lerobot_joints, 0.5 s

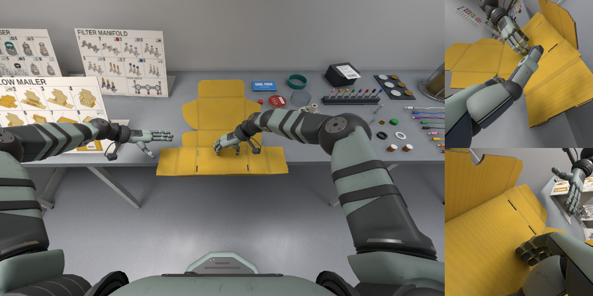R joints 91 11 45 61 10 -36 -102, 555 -20 814, 1 1 -100, 1 100 1, 67, tips 14 -2 104, 18 78 105, 3 77 105, -11 79 102. L joints 103 42 21 71 -18 -39 -91, 553 279 846, 5 -13 -99, -39 91 -14, 61, tips 90 -51 51, 22 -121 81, 4 -129 86, -15 -122 82. Torso joints 744. Base. Head 0 55. Camera 123 2 1466, 57 0 -82, 0 -100 0
{"right_j1.pos": 91.4, "right_j2.pos": 11.0, "right_j3.pos": 45.3, "right_j4.pos": 60.9, "right_j5.pos": 9.8, "right_j6.pos": -35.5, "right_j7.pos": -102.5, "right_grip.pos": 83, "right_thumb_x.pos": 14.3, "right_thumb_y.pos": -2.3, "right_thumb_z.pos": 104.0, "right_index_x.pos": 17.7, "right_index_y.pos": 77.8, "right_index_z.pos": 105.3, "right_middle_x.pos": 3.5, "right_middle_y.pos": 76.8, "right_middle_z.pos": 104.6, "right_ring_x.pos": -10.5, "right_ring_y.pos": 79.5, "right_ring_z.pos": 101.9, "left_j1.pos": 103.3, "left_j2.pos": 41.6, "left_j3.pos": 21.3, "left_j4.pos": 71.1, "left_j5.pos": -18.2, "left_j6.pos": -38.7, "left_j7.pos": -90.7, "left_grip.pos": 76, "left_thumb_x.pos": 90.3, "left_thumb_y.pos": -51.2, "left_thumb_z.pos": 51.5, "left_index_x.pos": 22.2, "left_index_y.pos": -120.7, "left_index_z.pos": 80.9, "left_middle_x.pos": 3.6, "left_middle_y.pos": -128.9, "left_middle_z.pos": 85.9, "left_ring_x.pos": -15.0, "left_ring_y.pos": -121.7, "left_ring_z.pos": 81.8, "t1.pos": 743.7, "forward.pos": 0.0, "left.pos": 0.0, "turn_left.pos": 0.0, "pan.pos": 0.0, "tilt.pos": 55.0}

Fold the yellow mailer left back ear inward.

{"right_j1.pos": 89.6, "right_j2.pos": 10.8, "right_j3.pos": 45.1, "right_j4.pos": 59.4, "right_j5.pos": 9.3, "right_j6.pos": -36.0, "right_j7.pos": -103.0, "right_grip.pos": 81, "right_thumb_x.pos": 12.3, "right_thumb_y.pos": 0.6, "right_thumb_z.pos": 104.4, "right_index_x.pos": 17.8, "right_index_y.pos": 78.2, "right_index_z.pos": 105.3, "right_middle_x.pos": 3.5, "right_middle_y.pos": 78.5, "right_middle_z.pos": 105.5, "right_ring_x.pos": -10.5, "right_ring_y.pos": 79.2, "right_ring_z.pos": 101.7, "left_j1.pos": 79.6, "left_j2.pos": 28.5, "left_j3.pos": 37.1, "left_j4.pos": 34.0, "left_j5.pos": -19.9, "left_j6.pos": -51.9, "left_j7.pos": -85.5, "left_grip.pos": 76, "left_thumb_x.pos": 90.3, "left_thumb_y.pos": -51.2, "left_thumb_z.pos": 51.5, "left_index_x.pos": 22.1, "left_index_y.pos": -119.8, "left_index_z.pos": 81.3, "left_middle_x.pos": 3.5, "left_middle_y.pos": -128.9, "left_middle_z.pos": 85.9, "left_ring_x.pos": -14.3, "left_ring_y.pos": -120.9, "left_ring_z.pos": 82.4, "t1.pos": 742.9, "forward.pos": 0.2, "left.pos": 0.0, "turn_left.pos": 0.0, "pan.pos": 0.0, "tilt.pos": 54.9}
